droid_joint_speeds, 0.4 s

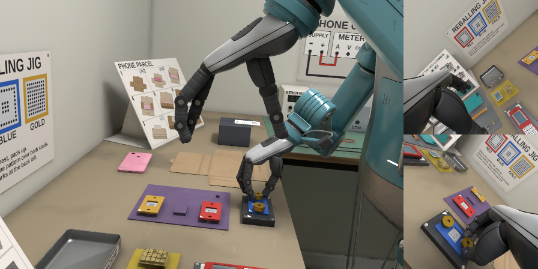R joints 26 15 -56 125 -6 -100 53, 381 -40 37, 0 1 -100, 100 7 0, 15, tips 10 31 124, 24 60 125, 6 63 125. L joints 62 51 -29 121 58 -107 44, 476 282 260, -8 0 -100, -100 0 8, 96, tips 15 12 123, 21 -106 124, 4 -106 125. Torso joints 311. Base. Camera 511 730 374, 1 -96 -26, -100 -3 7

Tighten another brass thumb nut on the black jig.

[-0.01, -0.01, -0.01, -0.01, -0.01, 0.01, 0.01, 0.98, -0.011, -0.054, 0.025, 0.006, 0.024, 0.009, 0.002, 0.026, 0.013, 0.00, 0.00, 0.00, 0.00, 0.00, 0.00, 0.00, 0.00, 0.000, 0.000, 0.000, 0.000, 0.000, 0.000, 0.000, 0.000, 0.000, 0.000, 0.000, 0.000, 0.000]
